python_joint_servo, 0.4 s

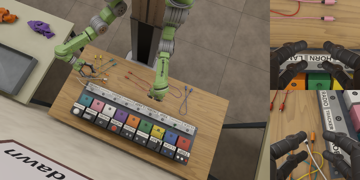R joints 30 -16 70 38 99 -140 38, 461 -222 138, 7 73 -68, 100 -9 0, 24, tips 18 -20 146, 18 20 147, -18 20 147, -18 -20 146. L joints 13 -27 73 66 62 -150 -41, 439 276 165, 0 0 -100, 0 100 0, 24, tips 18 20 147, 18 -20 147, -18 -20 147, -18 20 147. Torso joints 782. Base. Camera 704 236 1237, -23 -10 -97, -39 92 0
right.servo_j([0.521, -0.283, 1.220, 0.669, 1.727, -2.445, 0.668])
right.gripper.move(0.024)
right.move_thumb(0.018, -0.020, 0.146)
right.move_index(0.018, 0.020, 0.147)
right.move_middle(-0.018, 0.020, 0.147)
right.move_ring(-0.018, -0.020, 0.146)
left.servo_j([0.220, -0.463, 1.283, 1.159, 1.082, -2.619, -0.715])
left.gripper.move(0.024)
left.move_thumb(0.018, 0.020, 0.147)
left.move_index(0.018, -0.020, 0.147)
left.move_middle(-0.018, -0.020, 0.147)
left.move_ring(-0.018, 0.020, 0.147)
torso.move(0.782)
base.move(0.000, 0.000, 0.000)

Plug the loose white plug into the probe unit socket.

right.servo_j([0.445, -0.124, 1.031, 0.500, 1.817, -2.515, 0.496])
right.move_ring(-0.018, -0.020, 0.145)
left.move_middle(-0.018, -0.019, 0.147)
left.move_ring(-0.018, 0.019, 0.147)
